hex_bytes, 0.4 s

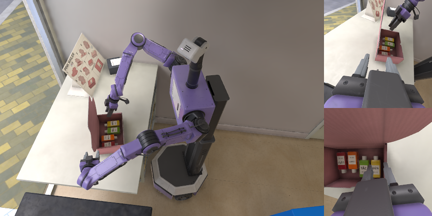R -295 1270 926, -35 92 -15, -32 3 95, 32. L -323 1190 586, -13 50 86, 99 0 15, 50. Base. Camera 1394, 4 79 61, 100 -5 0

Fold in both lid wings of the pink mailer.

819A79628A6FAEE3156E0800800800800800800790800800800
